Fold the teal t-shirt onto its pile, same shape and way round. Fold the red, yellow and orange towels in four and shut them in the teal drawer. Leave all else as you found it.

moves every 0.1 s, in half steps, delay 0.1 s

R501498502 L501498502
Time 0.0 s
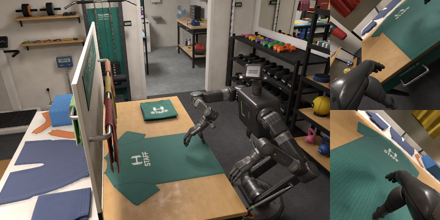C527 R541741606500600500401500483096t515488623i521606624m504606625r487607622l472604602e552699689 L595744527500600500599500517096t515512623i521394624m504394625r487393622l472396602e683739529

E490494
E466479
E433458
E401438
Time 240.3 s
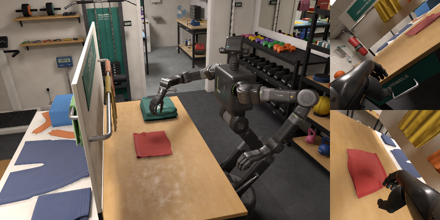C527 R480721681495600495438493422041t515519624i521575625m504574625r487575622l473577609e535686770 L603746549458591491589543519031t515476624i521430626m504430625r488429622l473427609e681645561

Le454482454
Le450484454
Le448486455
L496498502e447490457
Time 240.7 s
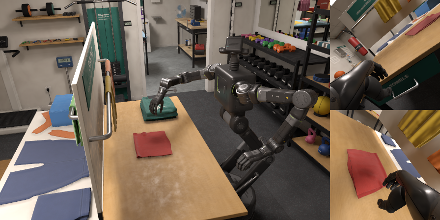C527 R480721681495600495438493422041t515519624i521575625m504574625r487575622l473577609e535686770 L603746549458591491589542519031t515476624i521430626m504430625r488429622l473427609e671641551

Le442492457
Le445498463
Le446500466
Le448502470
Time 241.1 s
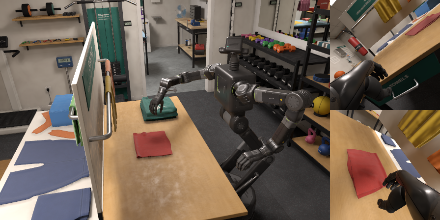C527 R480721681495600495438493422041t515519624i521575625m504574625r487575622l473577609e535686770 L603746549458591491589542519031t515476624i521430626m504430625r488429622l473427609e660639542

Le449502472
Le452504475
Le456508480
Le460508482
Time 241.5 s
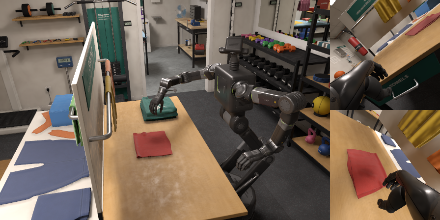C527 R480720681495600495438493422041t515519624i521575625m504574625r487575622l473577609e536686770 L603746549458591491589542519031t515476624i521430626m504430625r488429622l473427609e649639536

Le463508485
Le466506486
Le467510488
Le469508489
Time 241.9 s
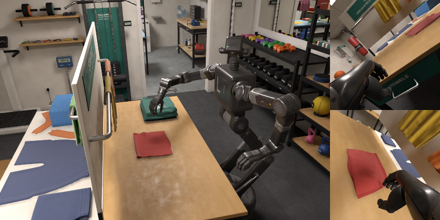C527 R480720681495600495438493422041t515519624i521575625m504574625r487575622l473577609e535686770 L603746549459591491589542519031t515476624i521430626m504430625r488429622l473427609e641640533

L498506501
L496516502e483526492
L494528502
L496538500500500500500
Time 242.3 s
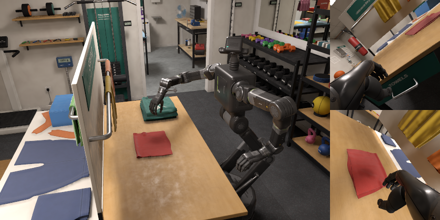C527 R480721681495600495438493422041t515519624i521575625m504574625r487575622l473577609e535686770 L603748550458591491589542519031t515476624i521430626m504430625r488429622l473427609e636643531

L495544498
L494548501
L494546501
L494544501
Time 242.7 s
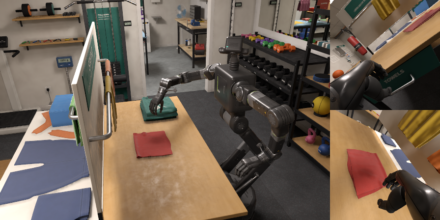C527 R480721681495600495438493422041t515519624i521575625m504574625r487575622l473577609e535686770 L602758549458590492588543519031t515476624i521430626m504430625r488429622l473427609e635653529

L496540500
L496534502
L496522502
hold
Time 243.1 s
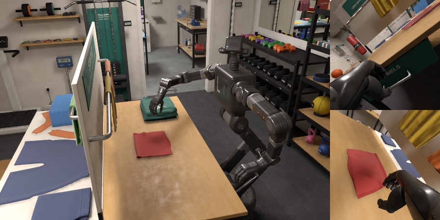C527 R480721681495600495438493422041t515519624i521575625m504574625r487575622l473577609e535686770 L601766549458590492588543519031t515476624i521430626m504430625r488429622l473427609e633662529

L498500501
hold
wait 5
L492506501
L486514502
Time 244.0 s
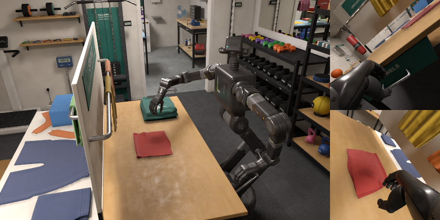C527 R480721681496600495438493422041t515519624i521575625m504574625r487575622l473577609e535686770 L601767549458590491589543519031t515476624i521430626m504430625r488429622l473427609e633664529

L481522502
L478524501
L477528501
L478532501
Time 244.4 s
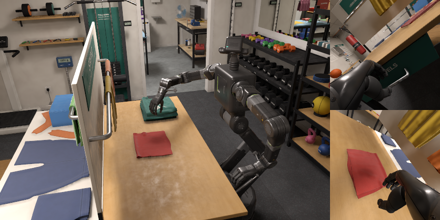C527 R480721681496600495438493422041t515519624i521575625m504574625r487575622l473577609e535686770 L597772549458590492588543519031t515476624i521430626m504430625r488429622l473427609e632668529

L478534499
L478534499
L482532499
L486530497
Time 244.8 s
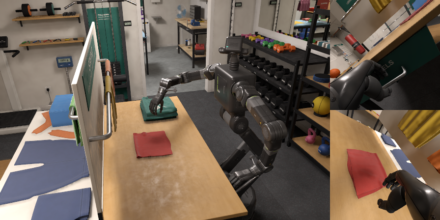C527 R480721681496600495438493422041t515519624i521575625m504574625r487575622l473577609e535686770 L592780549458590492588543519031t515476624i521430626m504430625r488429622l473427609e631674530

L488526497
L489520500
L494510501
hold
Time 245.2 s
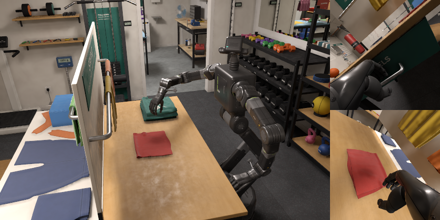C527 R480721681496600495438493422041t515519624i521575625m504574625r487575622l473577609e535686770 L590785548458590491588543519031t515476624i521430626m504431625r488429622l473427609e629679531

hold
Lt500498500i500505499m500502500r500503500l500502500
Lt500496500i500507499m500504500r500505500l500504500
Lt500496500r500505500l500504500
Lt500496500i500504500m500504500r500505500l500505500
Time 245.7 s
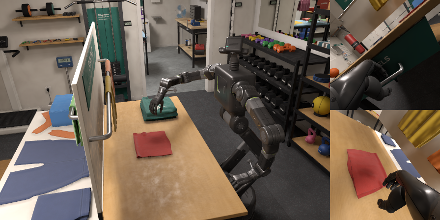C527 R480721681496600495438493422041t515519624i521575625m504574625r487575622l473577609e535686770 L590785548458590491588543519025t515474624i521435625m504433625r488432622l473430609e629680531

Lt500496500i500503500m500504500r500505500l500505500
Li500504500m500504500r500505500l500505500
Lt500497500i500504500m500504500r500505500l500506500
Lt500496500i500504500m500504500r500505500l500506500
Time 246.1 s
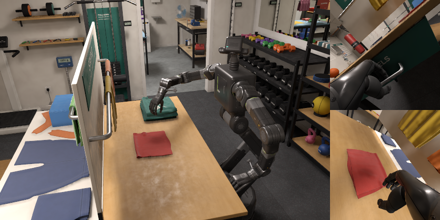C527 R480721681496600495438493422041t515519624i521575625m504574625r487575622l473577609e535686770 L590785548458590491588543519016t515469624i521439625m504438625r488438622l472436609e629680531

Lt500496500i500499500m500504500r500501500l500506500
L501500502t500496500m500504500l500506500
Lt500496500m500499500l500506500
Lt500496500
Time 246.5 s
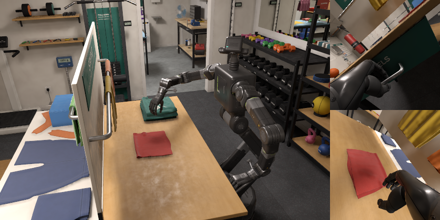C527 R480721681496600495438493422041t515519624i521575625m504574625r487575622l473577609e535686770 L590785548458590491589543519011t515465624i521439625m504441626r488439622l472443610e629680531

Lt500496500
Lt500496500
Lt500494498i500503499m500502499r500502499l501498499
Lt502482492i500510497m500506498r500504499
Lt504471485i499516494m500509496r500505498
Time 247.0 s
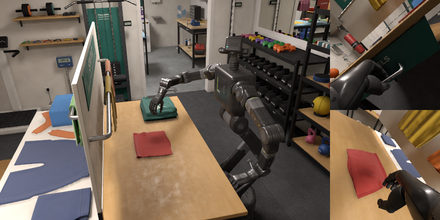C527 R480721681496600495438493422041t515519624i521575625m504574625r487575622l473577609e535686770 L590785548458591491589542518007t515461624i521439625m504439625r488439622l472444609e629680531

Lt504469484i499517494m500510496r501506498
Lt504471485r501507497l500501500
Li500516494m501509496
Lr500506498
Ll500502499
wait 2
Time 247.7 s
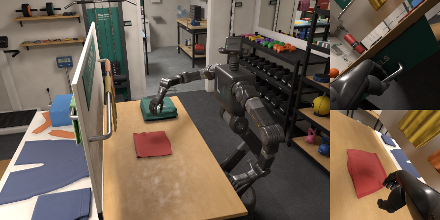C527 R480721681496600495438493422041t515519624i521575625m504574625r487575622l473577609e535686770 L590786548458591491589542518002t516459623i521442625m504442625r487440622l473443609e629680531

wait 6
L510494502
L518494506
L527494508
L530494509
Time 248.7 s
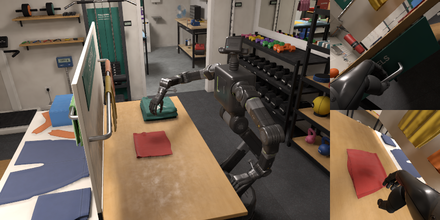C527 R480721681496600495438493422041t515519624i521575625m504574625r487575622l473577609e535686770 L592786548458591491589542518002t516459623i521442625m504442625r487440622l473443609e629681531

L534494507
L536494508
L539494509
L541494511t503472485r501506498
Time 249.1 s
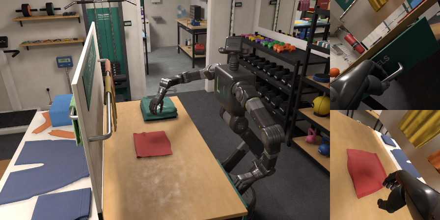C527 R480721681496600495438493422041t515519624i521575625m504574625r487575622l473577609e535686770 L598786550458590491589543518002t516459623i521442625m504442625r487440622l473443609e630681532

L544494512
L546494511e502510504
L547494513
L547494513
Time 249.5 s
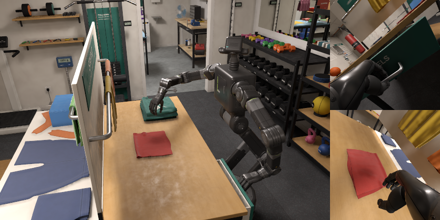C527 R480721681496600495438493422041t515519624i521575625m504574625r487575622l473577609e535686770 L607786551458590491589543518002t516459623i521442625m504442625r488440622l473443609e632683533

L549494512
L549494514
L549494514
L547494513t502473486i499515493
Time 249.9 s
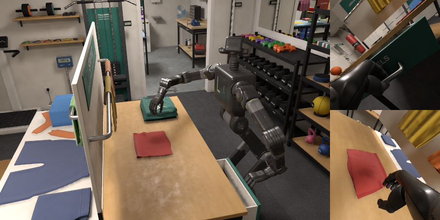C527 R480721681496600495438493422041t515519624i521575625m504574625r487575622l473577609e535686770 L617786553458590491589543518002t516459623i521442625m504442625r488440622l473443609e633686534

L547494513
L547494513
L545494513
L542494512
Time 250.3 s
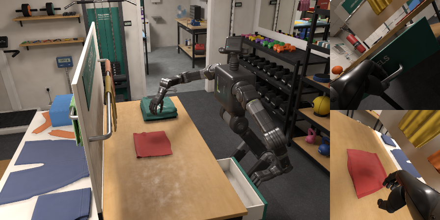C527 R480721681496600495438493422041t515519624i521575625m504574625r487575622l473577609e536686770 L626786555458590491589543518002t515459623i521442624m504442625r488440622l473443609e636689536

L540494511
L538494512
L535494511
L533494510
